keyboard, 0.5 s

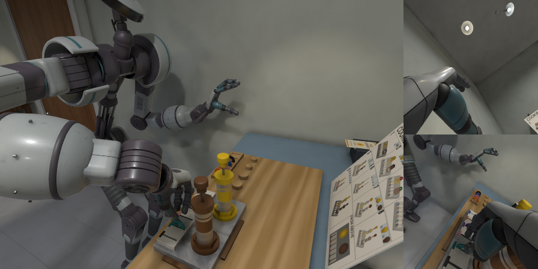R -90 437 488, 2 100 4, 47 -4 88, 11, tips 21 42 153, 34 73 154, 9 74 154. L 144 294 1069, 87 2 -50, 3 100 8, 119, tips 21 14 152, 30 -130 154, 6 -130 154. Base. Camera 543, -2 40 92, 100 5 0

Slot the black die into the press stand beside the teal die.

R> d48 r17 w97 k1 z2
